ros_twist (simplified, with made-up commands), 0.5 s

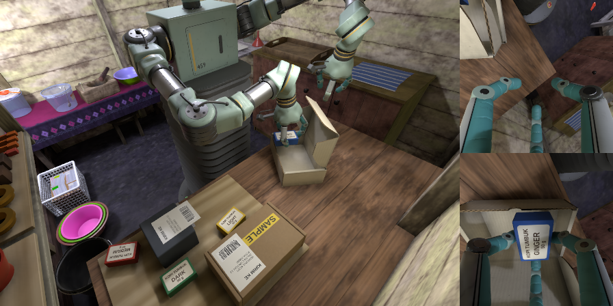R 441 88 931, 6 21 -98, -42 89 16, 51, tips 0 -39 146, 27 15 146, -27 14 146. L 439 286 1035, -22 22 -95, -97 6 24, 57, tips 0 37 147, 31 -18 146, -32 -18 146. Base. Camera 809 -439 1435, -60 42 -68, 62 78 -6

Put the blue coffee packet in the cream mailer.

right_twist: {linear: {x: 0.008, y: 0.024, z: -0.129}, angular: {x: 0.00, y: -0.01, z: 0.01}}
right_gripper: {position: 0.036}
right_thumb: {thumb_x: 0.000, thumb_y: 0.000, thumb_z: 0.000}
right_index: {index_x: 0.000, index_y: 0.000, index_z: 0.000}
right_middle: {middle_x: 0.000, middle_y: 0.000, middle_z: 0.000}
left_twist: {linear: {x: 0.000, y: -0.001, z: 0.000}, angular: {x: 0.00, y: 0.00, z: 0.00}}
left_gripper: {position: 0.057}
left_thumb: {thumb_x: 0.000, thumb_y: 0.000, thumb_z: 0.000}
left_index: {index_x: 0.000, index_y: 0.000, index_z: 0.000}
left_middle: {middle_x: 0.000, middle_y: 0.000, middle_z: 0.000}
cmd_vel: {linear: {x: 0.000, y: 0.000}, angular: {z: 0.000}}
